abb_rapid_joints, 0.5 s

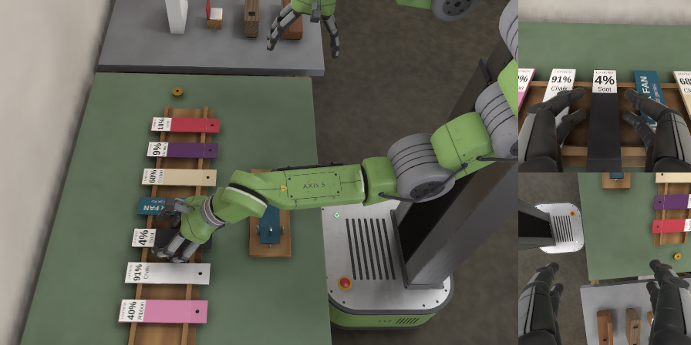R joints -2 -61 87 95 120 154 121, 344 -168 212, 10 9 -99, 99 -5 9, 126, tips 18 -74 147, 18 74 147, -18 74 147, -18 -74 147. L joints 5 -10 41 57 20 -53 95, 642 226 32, 69 -2 -73, -3 -100 0, 57, tips 18 36 147, 18 -36 146, -18 -37 146, -18 37 146. Torso joints 766. Base. Camera 476 651 931, -3 -55 -84, -100 2 3
T_ROB_R: MoveAbsJ [-1.6,-61.0,86.7,95.4,120.1,154.3,121.5], vmax, fine, tool0;
T_ROB_R: g_MoveTo 126.1;
T_ROB_R: Set_thumb [18.4,-73.9,146.7];
T_ROB_R: Set_index [18.4,73.6,146.7];
T_ROB_R: Set_middle [-18.4,73.7,146.7];
T_ROB_R: Set_ring [-18.4,-73.7,146.7];
T_ROB_L: MoveAbsJ [4.9,-10.4,41.1,57.4,20.2,-52.6,94.5], vmax, fine, tool0;
T_ROB_L: g_MoveTo 56.8;
T_ROB_L: Set_thumb [18.4,36.4,146.6];
T_ROB_L: Set_index [18.4,-36.5,146.5];
T_ROB_L: Set_middle [-18.4,-36.6,146.4];
T_ROB_L: Set_ring [-18.4,36.5,146.4];
Set_torso [766.0];
Set_base [0.0,0.0,0.0];

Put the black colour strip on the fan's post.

T_ROB_R: MoveAbsJ [-1.6,-61.1,86.7,95.4,120.1,154.3,121.5], vmax, fine, tool0;
T_ROB_R: Set_ring [-18.4,-73.6,146.7];
T_ROB_L: MoveAbsJ [4.9,-10.8,41.7,57.9,20.4,-53.3,94.9], vmax, fine, tool0;
T_ROB_L: g_MoveTo 53.0;
T_ROB_L: Set_thumb [18.4,33.4,146.6];
T_ROB_L: Set_index [18.4,-33.5,146.4];
T_ROB_L: Set_middle [-18.4,-33.7,146.4];
T_ROB_L: Set_ring [-18.4,33.7,146.4];
Set_base [0.1,0.0,0.0];
